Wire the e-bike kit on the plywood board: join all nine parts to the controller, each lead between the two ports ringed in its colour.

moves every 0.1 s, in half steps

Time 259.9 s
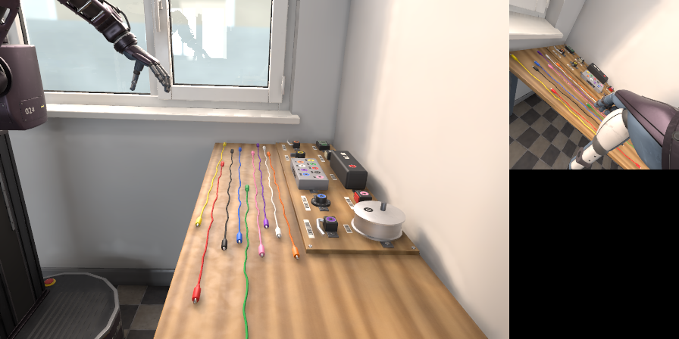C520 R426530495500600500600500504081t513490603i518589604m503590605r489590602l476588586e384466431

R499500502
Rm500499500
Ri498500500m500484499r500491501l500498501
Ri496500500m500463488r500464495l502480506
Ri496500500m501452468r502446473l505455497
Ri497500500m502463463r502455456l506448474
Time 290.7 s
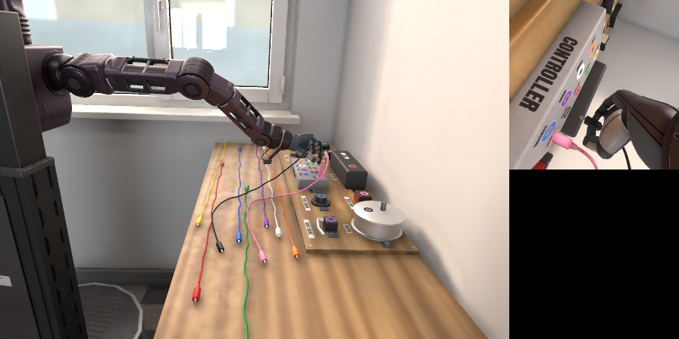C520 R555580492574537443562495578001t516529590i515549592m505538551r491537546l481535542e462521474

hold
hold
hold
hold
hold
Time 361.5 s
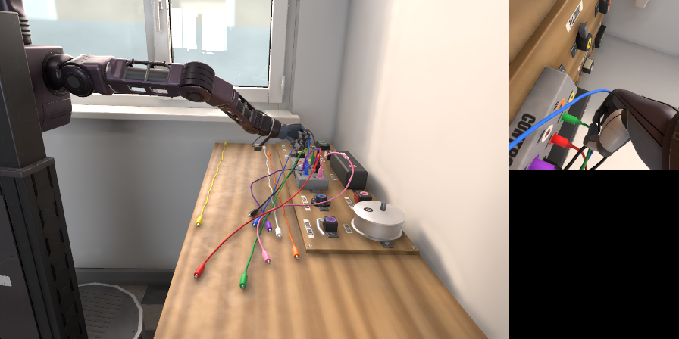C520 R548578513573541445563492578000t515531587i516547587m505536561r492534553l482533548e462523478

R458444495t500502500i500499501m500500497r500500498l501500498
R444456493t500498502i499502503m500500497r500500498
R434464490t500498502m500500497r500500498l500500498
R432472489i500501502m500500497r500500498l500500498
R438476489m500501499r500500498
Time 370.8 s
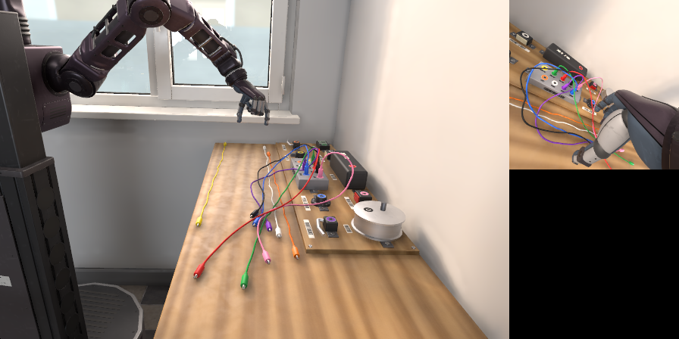C520 R501551490497599491594500467048t513498604i513581604m505536562r492534555l483533550e441478454

hold
hold
hold
B501500505
B506500519
B511500537
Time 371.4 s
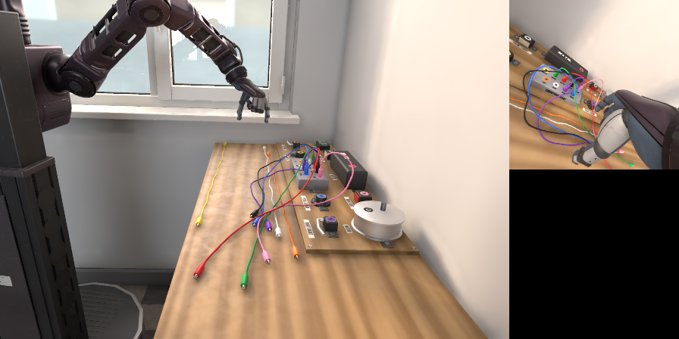C520 R501549494497600491595500469048t513498604i513581604m505536562r492534555l483533550e441477456

B516500553
B518500560
B518500560
B515500549
B509500532
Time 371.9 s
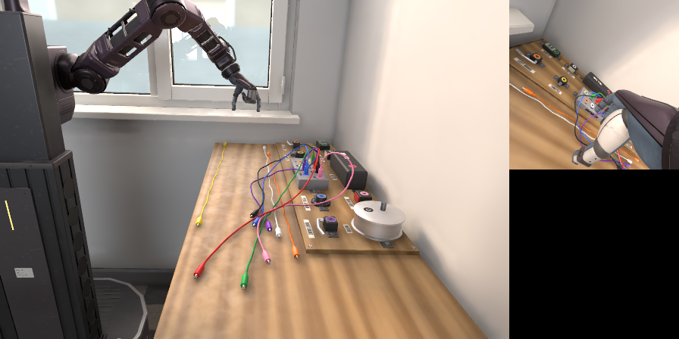C520 R494550533499599490599500487048t513498604i513581604m505536562r492534555l483533550e443477484

R497498495
hold
hold
hold
hold
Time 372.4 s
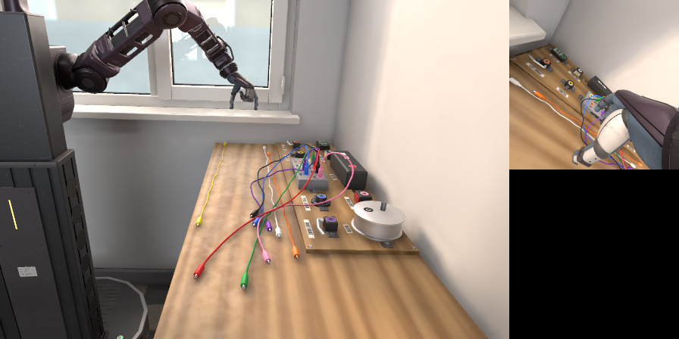C520 R493550537499599490599500490048t513498604i513581604m505536562r492534555l483533550e443477487

R504510514504498499500t500501499i500499499
R511524526511498499500t500506495i499490490
R524544545519496500500t500511488i500488487
R535560563526494498500t500511488i501490489
R544576581532492497500t500510491i501491495
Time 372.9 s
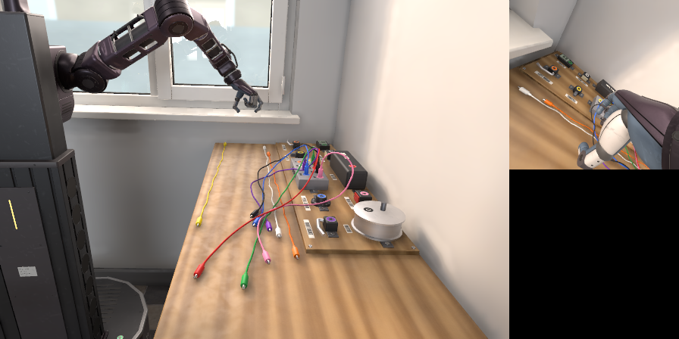C520 R497557545499600501600501492031t513508595i513568593m505536562r492534555l483533550e448484490

R548586588537492497500t501509496i501490499
R549590591539492497500t501509498i501489500
R547590590539492497500t501510499i501495500
R544588587537492497500t500505499i500498499
R540586580533494496500t500508497i502490495m500500498r500500499l500500499
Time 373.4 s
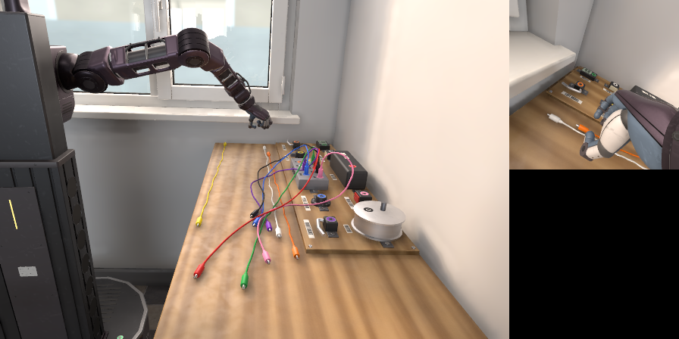C520 R509578567499595530600501499013t514521590i514557592m505536562r492534555l483533550e457504500

R533578563526494498500t500498500i500499500m499500500r500500501l500500501
R524568545520496498500t501500501
R514546523t501504499i501496499m500501500r499500500l500501500
R503528509t502516494i503485493m500500498r500500497l500500498
R500514500503500499500t499500500i500501500m500500501r500499500l500500499
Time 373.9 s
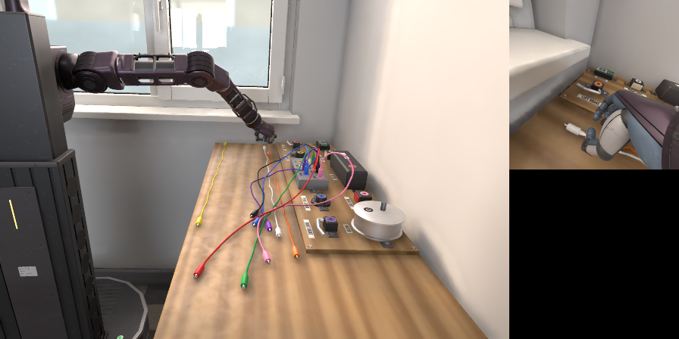C520 R514592577499590543600500502003t515528588i517549589m505537561r492534555l482533550e459518509

Rt499495502i498507503m500500501r500500501l500500501
R498502499l500500501
hold
hold
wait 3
R499498497
